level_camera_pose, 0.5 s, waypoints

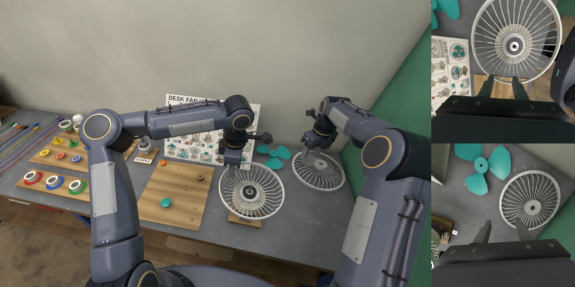R 375 566 495, 0 100 -1, 95 0 31, 52. L 55 500 378, 0 100 0, -18 0 -98, 40. Base. Camera 712, 0 71 70, 100 0 0
R594642374500600499595500531052 L514625345500600500482500402040 B500500500

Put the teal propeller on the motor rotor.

R572659400500600500595500531052 L477624366500600500531500405040
